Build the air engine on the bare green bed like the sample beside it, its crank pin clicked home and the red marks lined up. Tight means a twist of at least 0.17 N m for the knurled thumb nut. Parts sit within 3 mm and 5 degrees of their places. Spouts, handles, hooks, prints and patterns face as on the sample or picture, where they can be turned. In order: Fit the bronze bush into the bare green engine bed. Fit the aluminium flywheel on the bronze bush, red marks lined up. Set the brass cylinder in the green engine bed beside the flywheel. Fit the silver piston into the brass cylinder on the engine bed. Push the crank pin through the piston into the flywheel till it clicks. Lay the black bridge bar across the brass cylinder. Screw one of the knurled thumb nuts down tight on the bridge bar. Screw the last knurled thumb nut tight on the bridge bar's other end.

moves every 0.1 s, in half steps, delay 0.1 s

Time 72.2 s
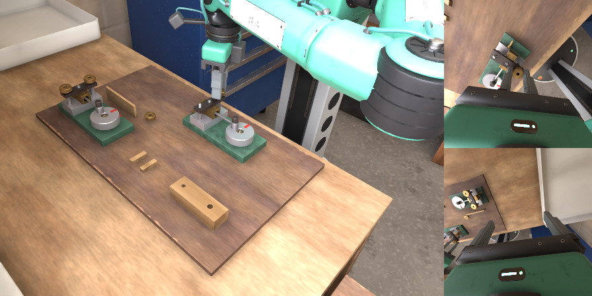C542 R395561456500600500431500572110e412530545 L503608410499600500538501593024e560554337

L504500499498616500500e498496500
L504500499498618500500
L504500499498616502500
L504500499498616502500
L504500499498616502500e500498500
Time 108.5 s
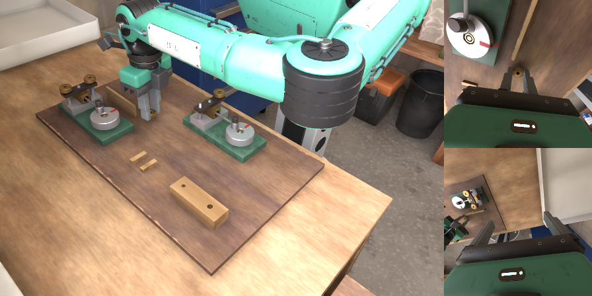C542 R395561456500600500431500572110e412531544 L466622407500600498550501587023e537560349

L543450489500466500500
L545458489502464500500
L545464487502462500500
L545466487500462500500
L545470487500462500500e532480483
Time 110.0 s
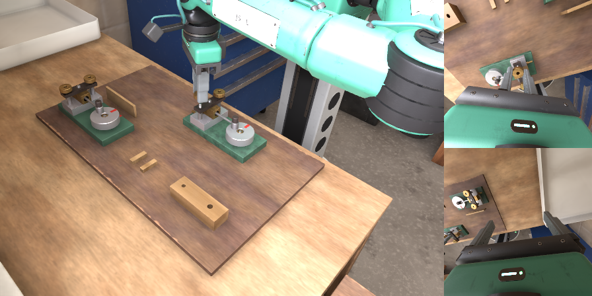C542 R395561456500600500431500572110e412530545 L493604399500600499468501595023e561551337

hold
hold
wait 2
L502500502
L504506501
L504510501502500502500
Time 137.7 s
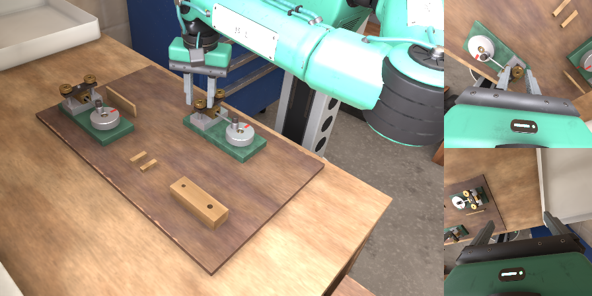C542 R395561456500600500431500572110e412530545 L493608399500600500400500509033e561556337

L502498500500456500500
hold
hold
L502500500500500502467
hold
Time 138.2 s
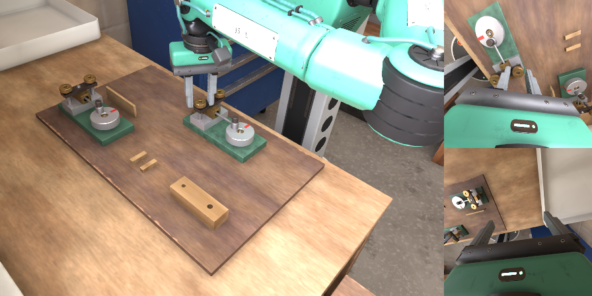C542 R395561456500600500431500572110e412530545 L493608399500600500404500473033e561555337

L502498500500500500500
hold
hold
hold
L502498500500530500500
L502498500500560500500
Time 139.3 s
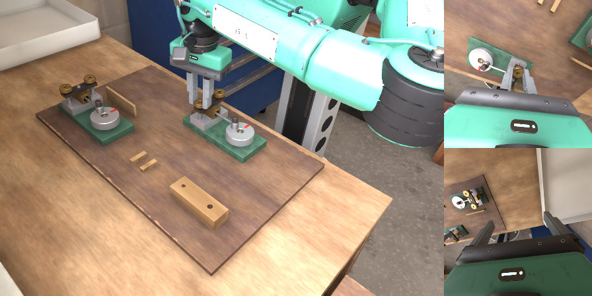C542 R395561456500600500431500572110e412530545 L493608399500600500416501555022e561556337

L502498500500608502500
L502498500500608502500
L502498500500608502500e500494500
L502498500500608502500
L502498500500606502500
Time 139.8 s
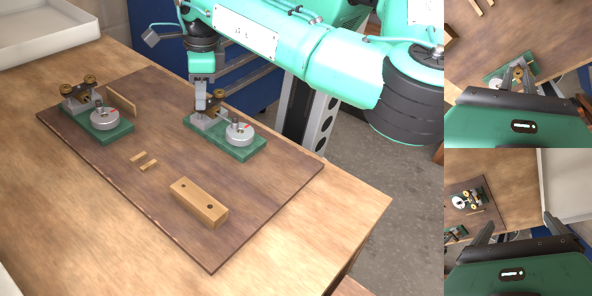C542 R395561456500600500431500572110e412530545 L493608399500600499509500600022e561555337

L502498500500608502500
L502498500500606502500
L502498500500606502500e500492500
L502498500500610502500
L502498500500610502500
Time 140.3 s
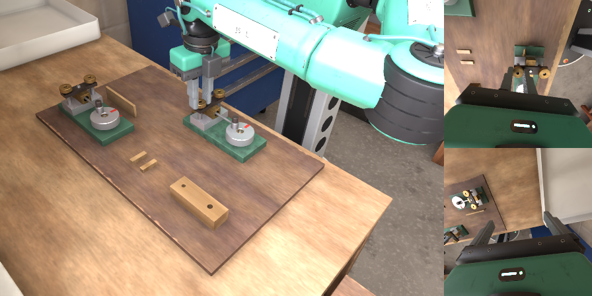C542 R395561456500600500431500572110e412530545 L493608399500600500582500557022e561555337

L502498500500606502500
L502498500500606502500
L502496500500608502500e500494500
L502496500500610502500
L502496500500608502500
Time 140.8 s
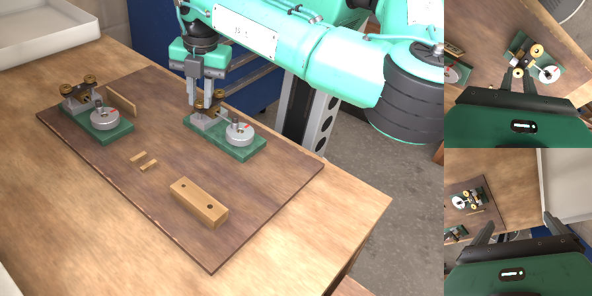C542 R395561456500600500431500572110e412531544 L493608399501600500593499463022e561555337

L502496500500608502500
L502496500500606502500e500496500
L502496500501594504500
L502496500500578502500
L502496500500558502500
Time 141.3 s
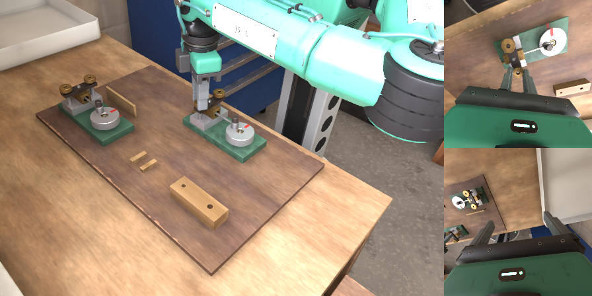C542 R395561456500600500431500572110e412531544 L493608399500600499528499404022e561554337

L502496500502540502500
L502496500500522500500
hold
L502496500500502500500
hold
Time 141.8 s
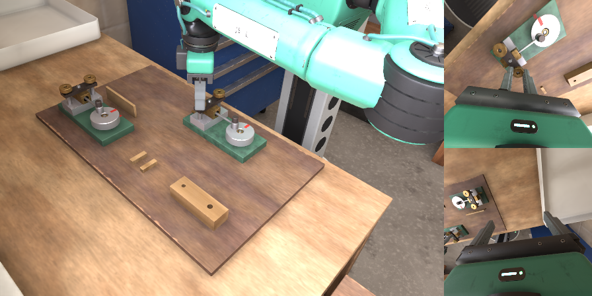C542 R395561456500600500431500572110e412531544 L493608399500600500504500400022e561555337

L502496500500502500500
L502496500500512502500
L502496500500524502500
L502496500500530500500
L502496500500528500500
L502496500500518500500
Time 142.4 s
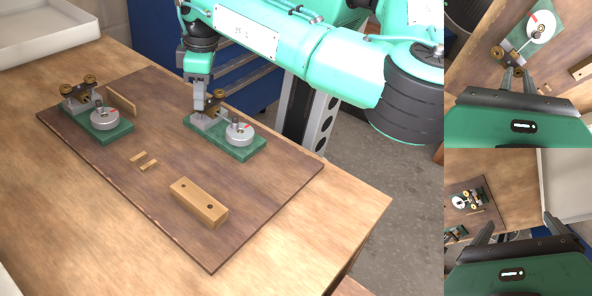C542 R395561456500600500431500572110e412531544 L493608399500600500487500401022e561555337

hold
hold
L502498500500504500510
L502496500500504500509
L502478502
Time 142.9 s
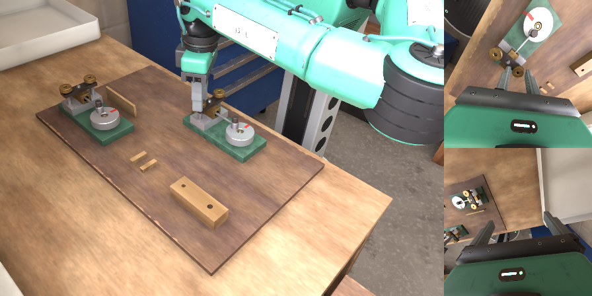C542 R395561456500600500431500572110e412531544 L493608399500600500483500401031e561555337

L504458501
L504434501
L504418499
L502426500e500456502
L502444500
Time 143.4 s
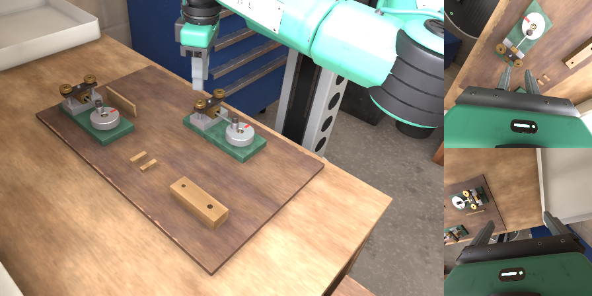C542 R395561456500600500431500572110e412531544 L493592399500600500483500402031e561546337

L502466502
L502480502
hold
hold
hold
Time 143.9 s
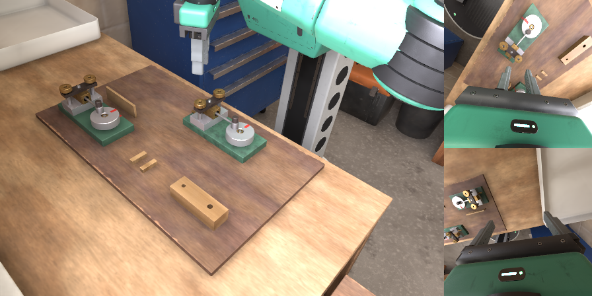C542 R395561456500600500431500572110e412531544 L493587399500600500483500402031e561543337

hold
hold
hold
hold
hold
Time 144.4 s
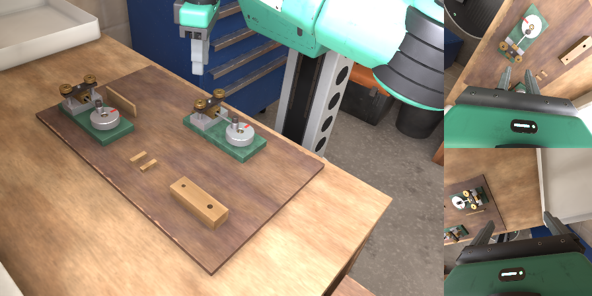C542 R395561456500600500431500572110e412531544 L493587399500600500483500402031e561543337

hold
hold
hold
hold
hold
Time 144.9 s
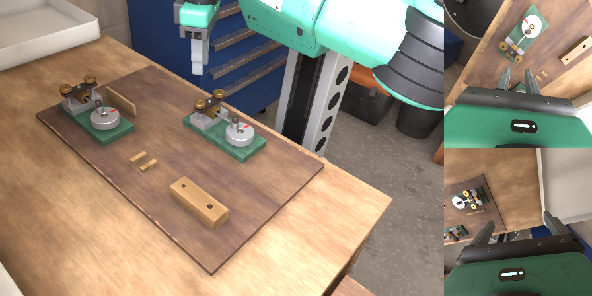C542 R395561456500600500431500572110e412531544 L493587399500600500483500402031e561543337

done
